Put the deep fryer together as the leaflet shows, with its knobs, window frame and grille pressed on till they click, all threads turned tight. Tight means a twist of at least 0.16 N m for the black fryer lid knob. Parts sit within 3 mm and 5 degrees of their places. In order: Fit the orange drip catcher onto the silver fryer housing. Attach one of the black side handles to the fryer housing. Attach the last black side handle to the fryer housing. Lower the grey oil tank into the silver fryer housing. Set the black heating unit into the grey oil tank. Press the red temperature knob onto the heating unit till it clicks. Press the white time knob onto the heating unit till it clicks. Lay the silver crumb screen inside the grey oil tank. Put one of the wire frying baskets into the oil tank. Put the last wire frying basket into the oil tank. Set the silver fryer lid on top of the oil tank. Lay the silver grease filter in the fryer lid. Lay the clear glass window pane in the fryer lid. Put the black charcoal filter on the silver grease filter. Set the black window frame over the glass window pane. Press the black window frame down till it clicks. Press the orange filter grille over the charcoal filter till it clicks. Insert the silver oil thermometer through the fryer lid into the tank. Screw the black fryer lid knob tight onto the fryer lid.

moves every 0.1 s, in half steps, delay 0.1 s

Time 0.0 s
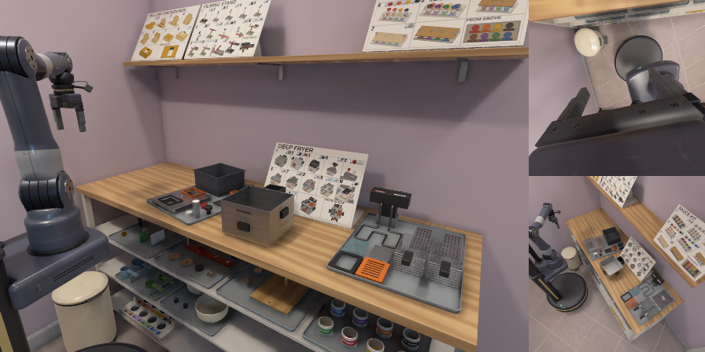C518 R327552535500600500591500459110e348493454

hold
R501500498 E510500
E535501
E568501
E599502
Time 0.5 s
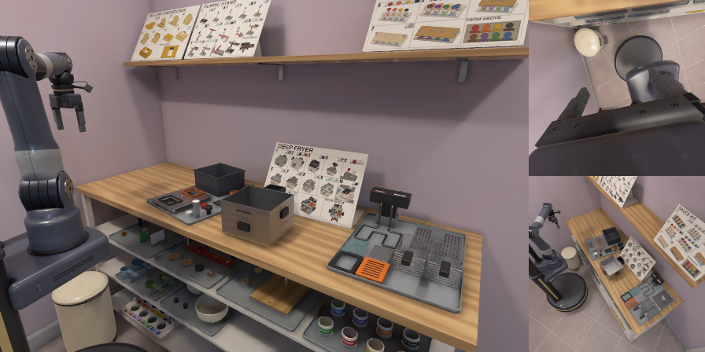C518 R327552535500600500591500459110e348493454

E615502
E614502
E594502
E559501
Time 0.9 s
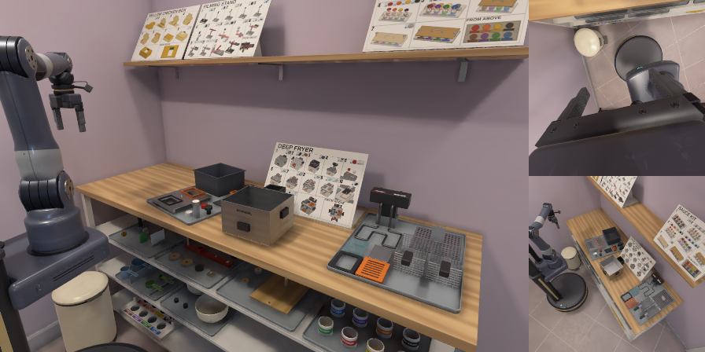C518 R327552535500600500591500459110e348493454

hold
hold
hold
hold
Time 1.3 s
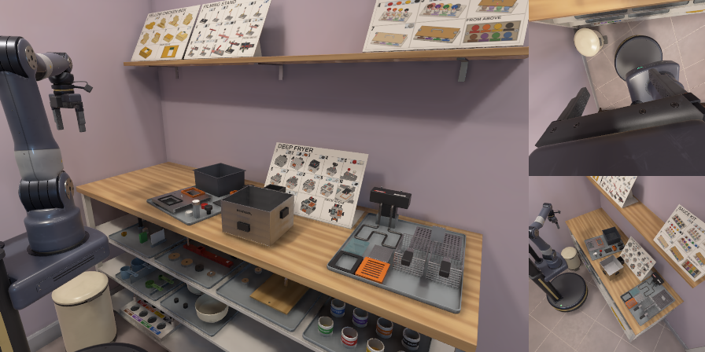C518 R327552535500600500591500459110e348493454

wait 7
R504498498
hold
hold
hold
hold
hold
hold
B502497497
B508487488
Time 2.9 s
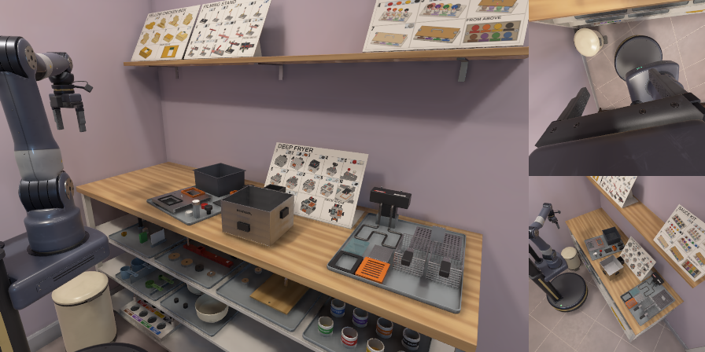C518 R327552535500600500591500459110e349493454

B515473476
R510500502 B521461466
B525455459
B525454458
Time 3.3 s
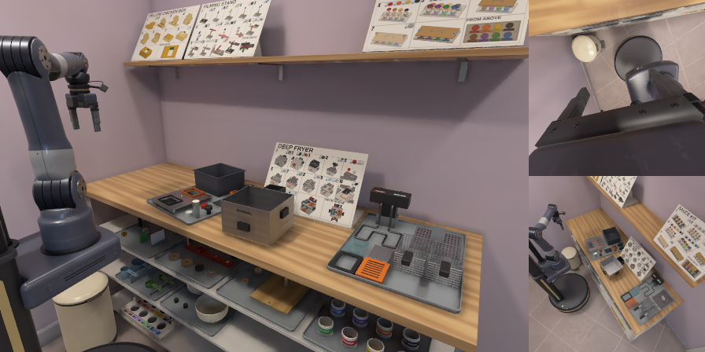C518 R350552537500600500588500452110e367493454

B523456461
B520464467
B514475477
B506489490
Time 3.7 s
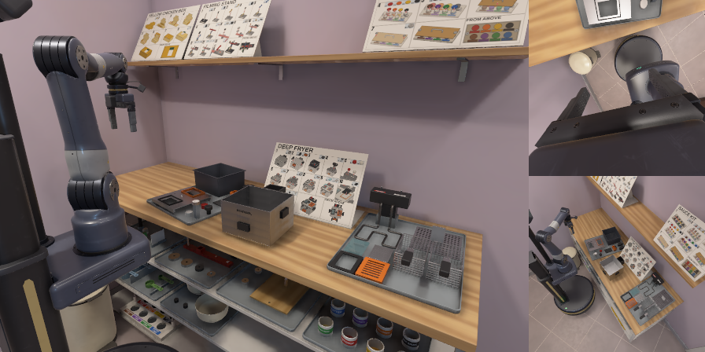C518 R380552537499600500582501443110e385493453

hold
hold
hold
hold
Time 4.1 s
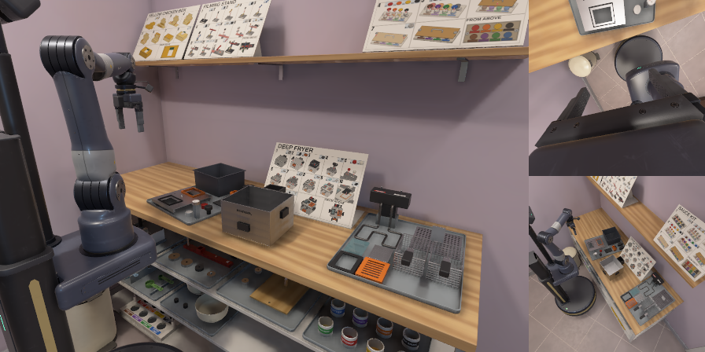C518 R381552536500600500581500442110e386493453

R516508518
R529518541
R540526560
R550532570
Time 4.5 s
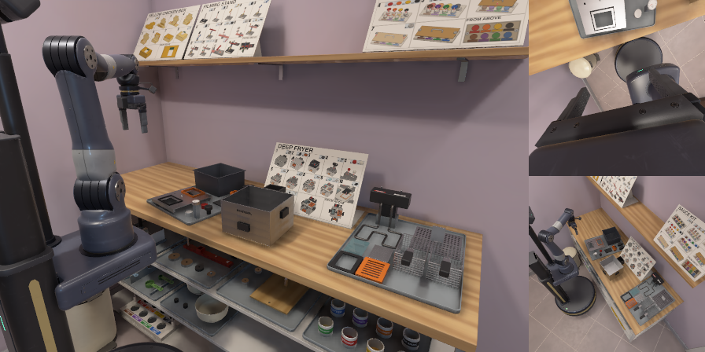C518 R385554543499600500581500442110e385492461

R554534577
R555534578
R553534578
R553536578502498499500
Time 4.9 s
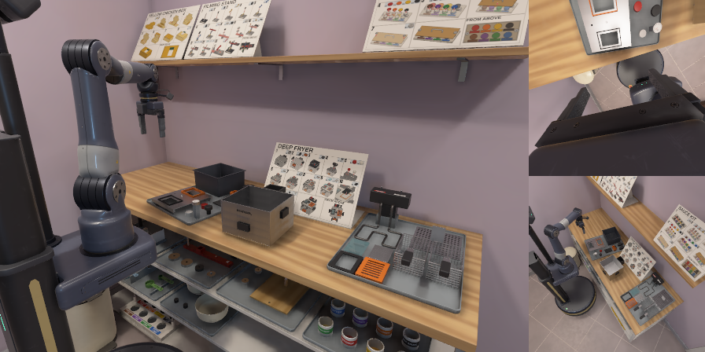C518 R397562560499600500581500442110e387494480

R554536577
R553534575
R553534578
R553534578
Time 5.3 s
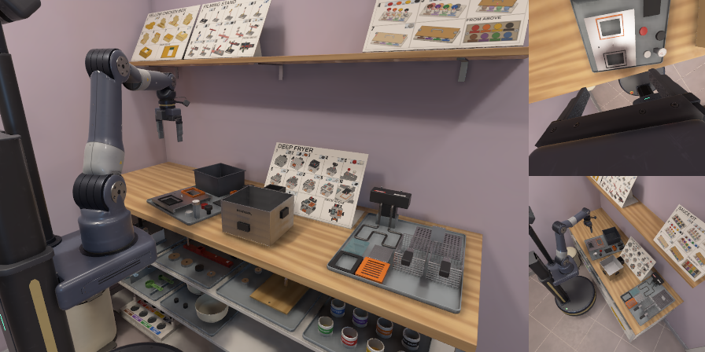C518 R408569577499600500582500443110e393500499

R553534575
R553532575
R552532576
R547532570
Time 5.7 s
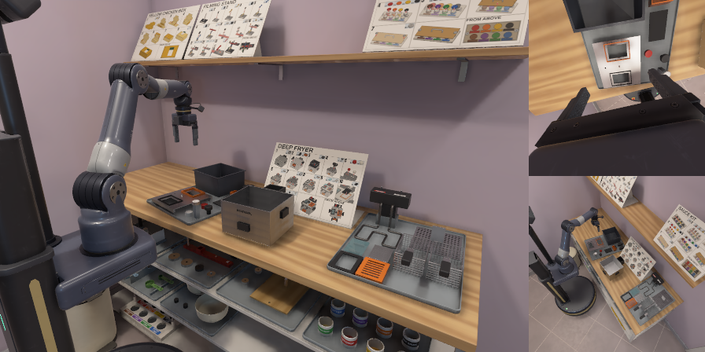C518 R420577594499600500582500442110e400511516

R539526555
R527516538
R513506518
R505500504
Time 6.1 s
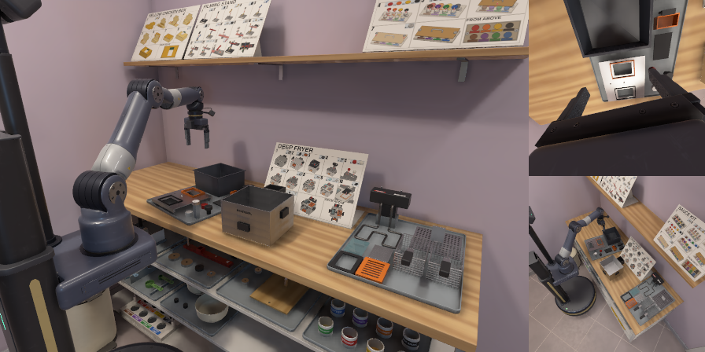C518 R428582606500600500582500443110e404520526

hold
R500498497
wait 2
R499496496
hold
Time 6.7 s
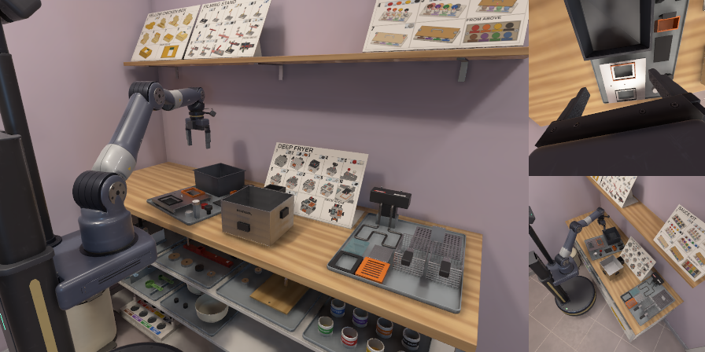C518 R428582606500600500582500443110e404520526

hold
hold
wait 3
R516512488500482500460
R535526480500464500460
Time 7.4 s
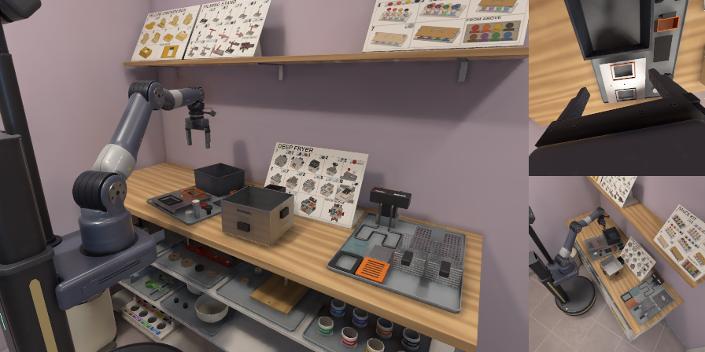C518 R429583605500600500585500447106e404520525

R554540472500450500460
R566552468500436500460
R573558465500430500460
R575558464500430500460
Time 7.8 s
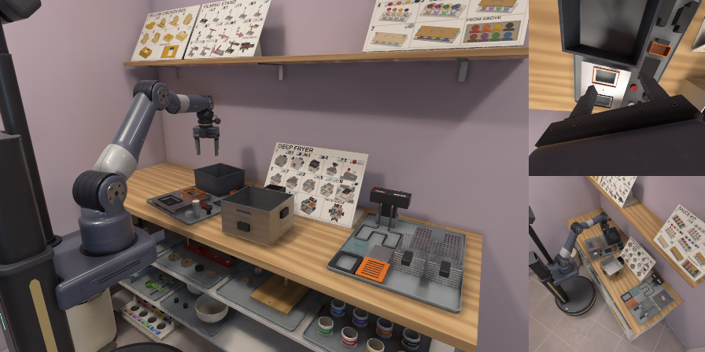C518 R443594599500600500599500490070e411520523

R572556464500428500460
R572556464499428498460
R572556464499430498463
R571558465500430500500
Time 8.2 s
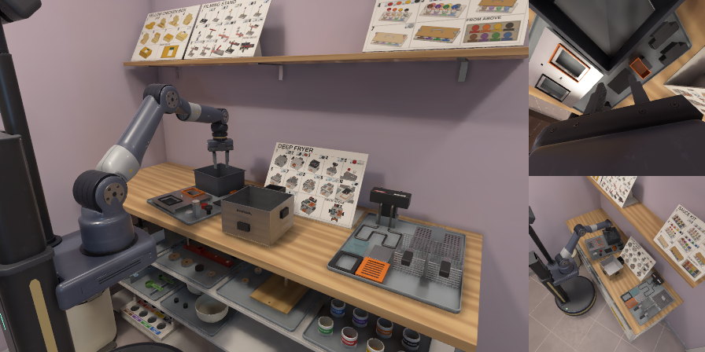C518 R459607592500600500590500543034e419524523

R561560469500438500500
R549558475500452500500
R527552486502472499500
R510544493
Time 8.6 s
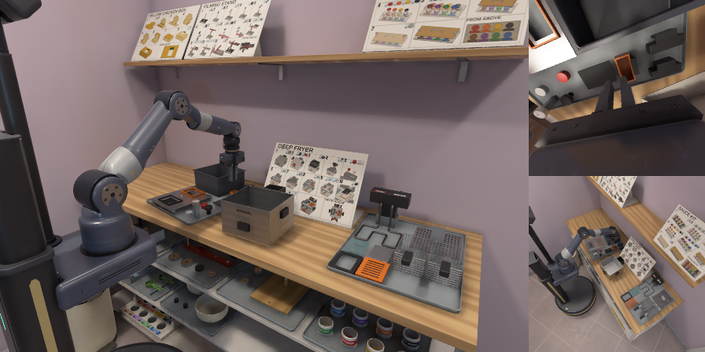C518 R470620587500600500569500572015e426529523

R500524497499498498500
hold
hold
hold
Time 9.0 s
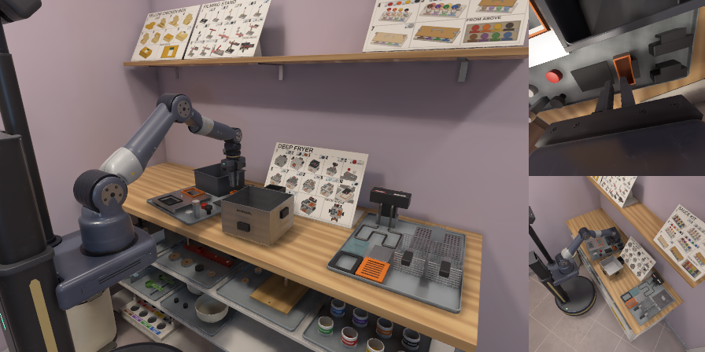C518 R470623587500600499569500573015e427530524

hold
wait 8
R502520499501500502500
R503542500
R503550500
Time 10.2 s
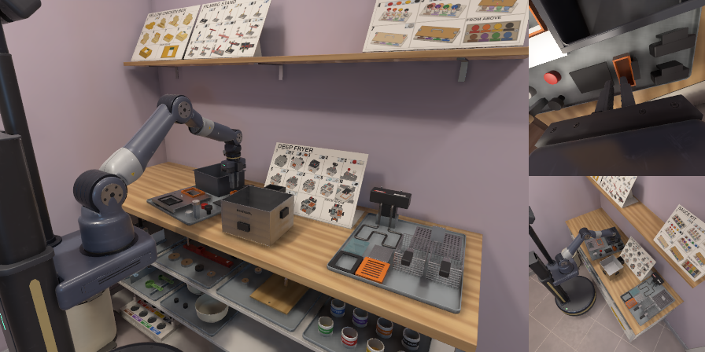C518 R470628587500600500569501573015e428533526

R500546500
R498536497
R499526498
R499512498
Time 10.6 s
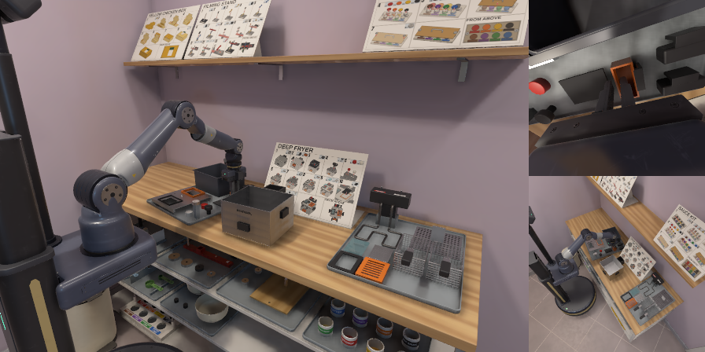C518 R470637588500600500569501573015e429537528

hold
R500498497
hold
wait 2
R499498498502500499485
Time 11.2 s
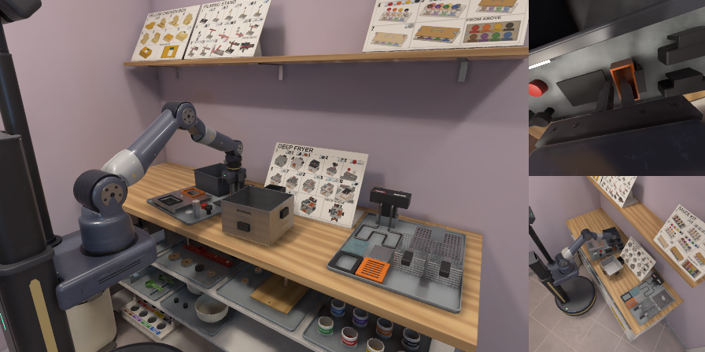C518 R470637587500600500569500573015e429537528

hold
hold
hold
hold
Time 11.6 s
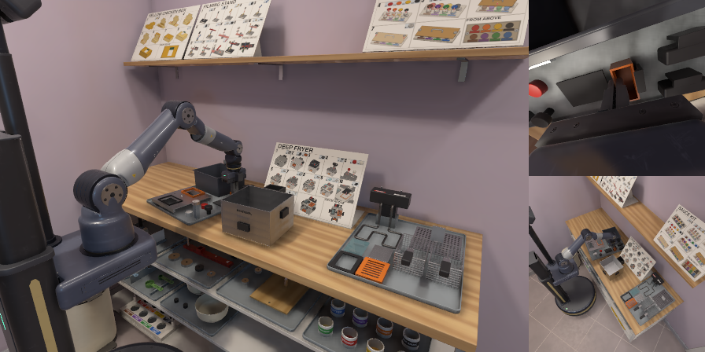C518 R470637587500600500569500573002e429536528

hold
R502470499
R502438499
R499410498
R500396497
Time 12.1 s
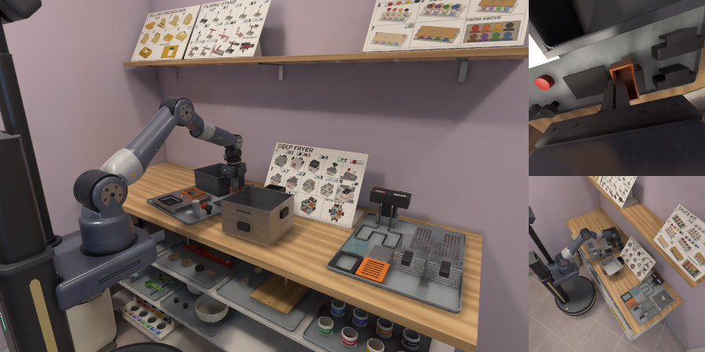C518 R470626587500600501569499573002e427531525

R502390489
R503396476
R506412449498498501500
R508434421498496501500
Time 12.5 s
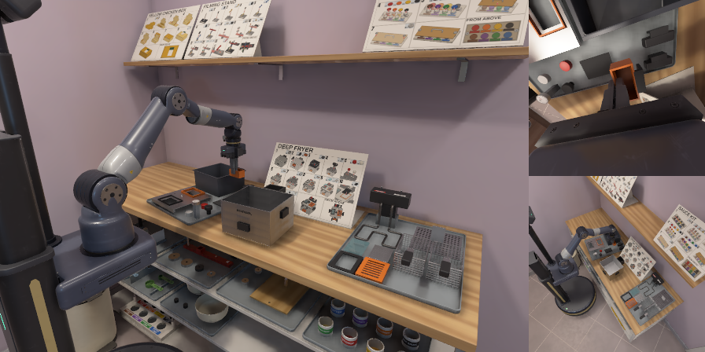C518 R471604582500600500568500573002e424521517

R509458403500494500500
R511474394500494500500
R512482389500494500500
R510484390498492501500
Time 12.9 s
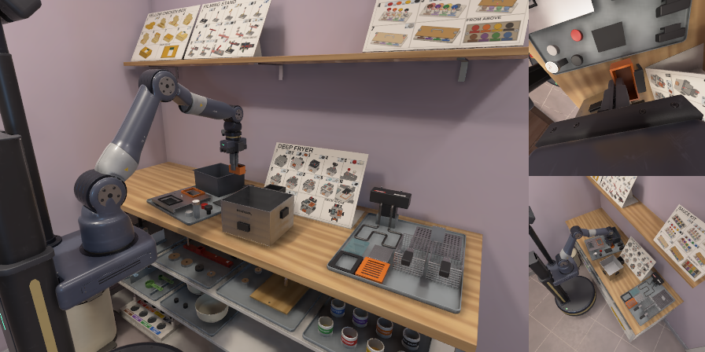C518 R473597559500600501565499576002e420509501

R512482389498492501500
R511482391500494500500
R510484390499494498500
R510484390497494500500
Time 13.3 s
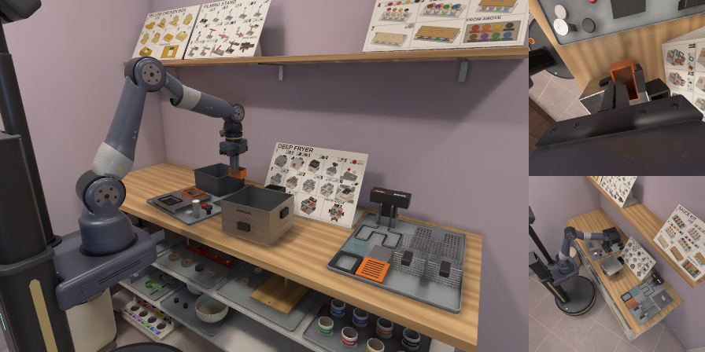C518 R475594535500600501561499580002e416501487

R511484391498494501500
R511484391500494500500
R511482391500494500500
R511484391498492501500
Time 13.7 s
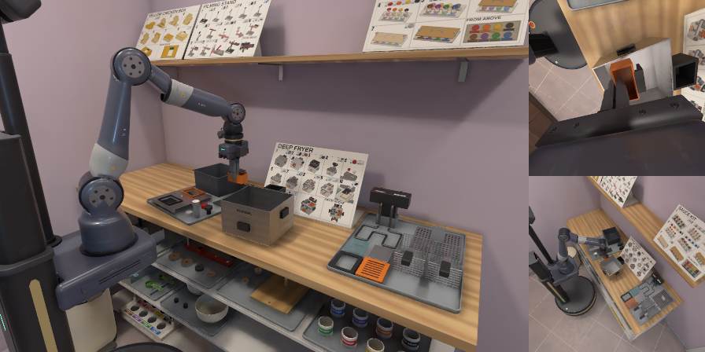C518 R478590511500600501557499582002e410497476

R510488390497492500500
R513494393499494498500
R510516410500496500500
R507540431498496501500
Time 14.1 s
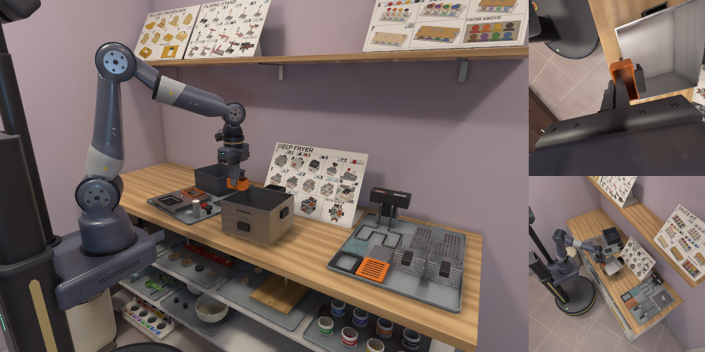C518 R480590489500600501553499585002e408495469

R504560458
R502570479
R500574493
R499572498
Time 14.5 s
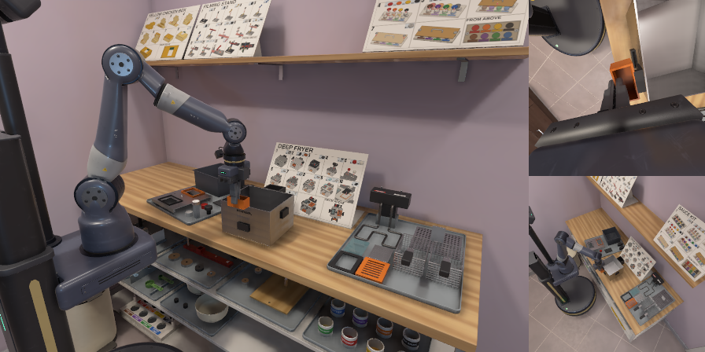C518 R481605483499600500552500586002e415498469

R500564500
R500552500
R500528500
R497508500
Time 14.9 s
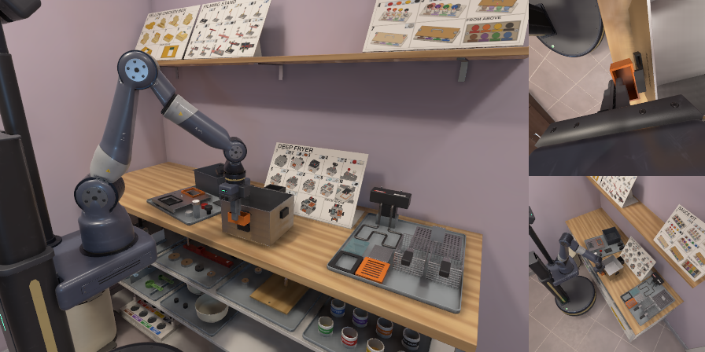C518 R481617483500600500552500585002e422500471

hold
hold
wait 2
R501500502
hold
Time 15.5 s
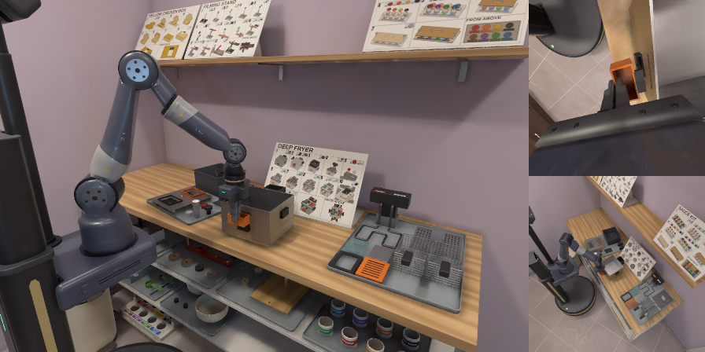C518 R481617483500600500552500585002e422500471

hold
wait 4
R498500501
R498504504
R499506506
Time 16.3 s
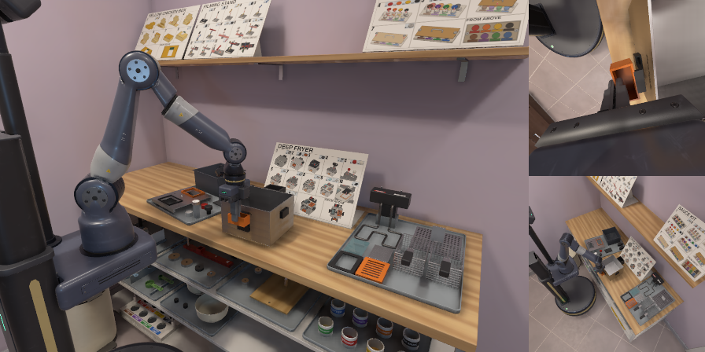C518 R481617483500600500552500585002e422500471

R499506506
R497506507
R497508507
R499508506
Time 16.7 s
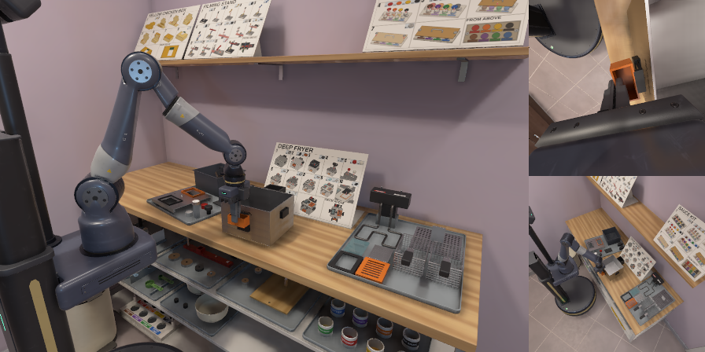C518 R480619485500600500552500585002e423501472

R498508501
R500508500
R500510500
R500510500
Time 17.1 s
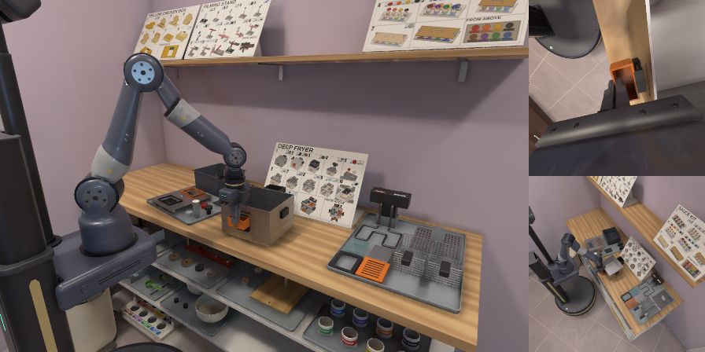C518 R480621485500600500552500585002e425502472

R499510498
R499510498
R500510500
R498510501
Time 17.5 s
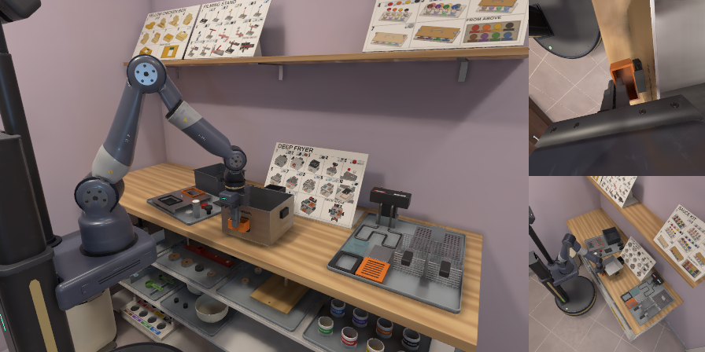C518 R480623485500600500552500585002e426503473

R498510501
R499508498
R499508498
R499510498
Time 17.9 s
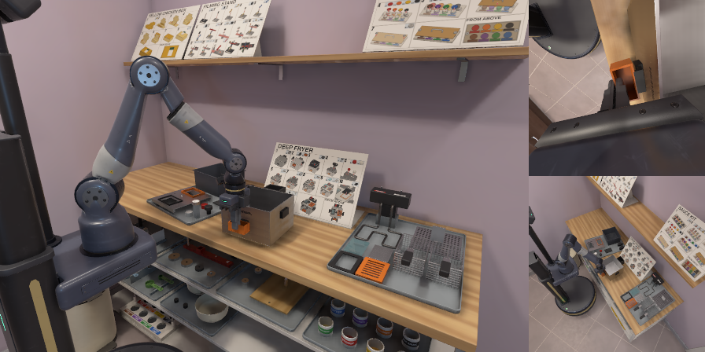C518 R480625485500600500552500585002e428503473

R498510501
R498508501
R499498498
R499498498
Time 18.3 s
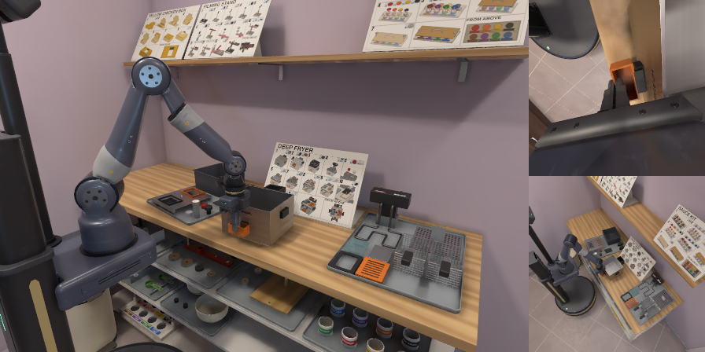C518 R480627485500600500552500585002e428504473

hold
hold
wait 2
R500500500500500500510
R500500500500500500508
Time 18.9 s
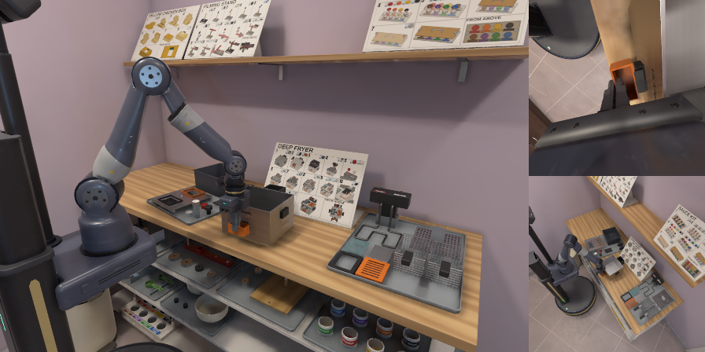C518 R480627485500600500552500585008e429504473

hold
hold
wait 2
R497472500500500500524
R499442498
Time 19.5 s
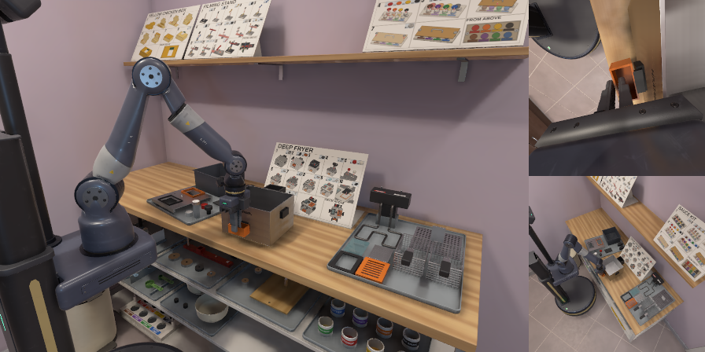C518 R480626485499600500552500585010e427503473

R500414500
R501396504500502500500
R499398523500510500500
R499416547500520500500
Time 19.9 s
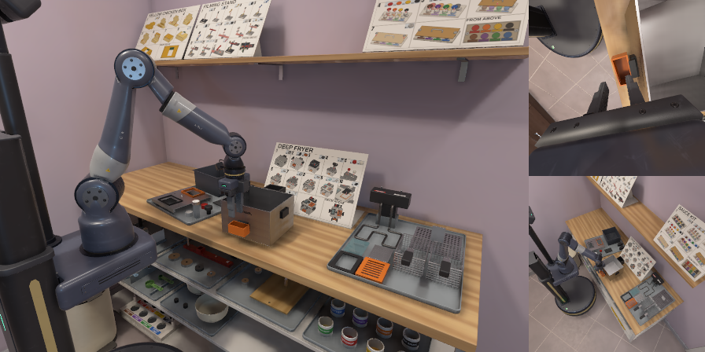C518 R480606486500600500553500585034e414497470

R499454579500534500500
R499490606500544500500
R499512616500548500500
R499512616500550500500
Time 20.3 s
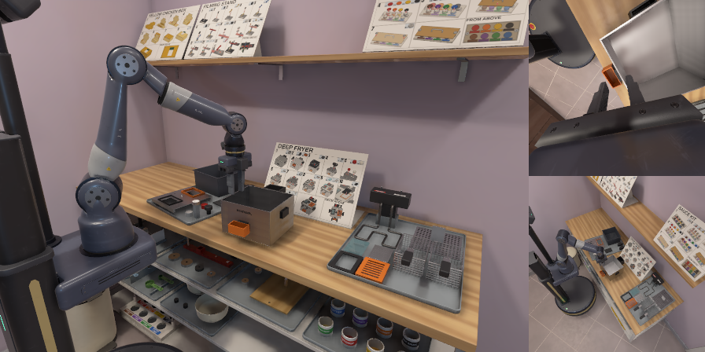C518 R480598505500600500574500567034e415498477

R499512616502550499500
R498512614502548499500
R497512617503548500500
R498512614503550500500
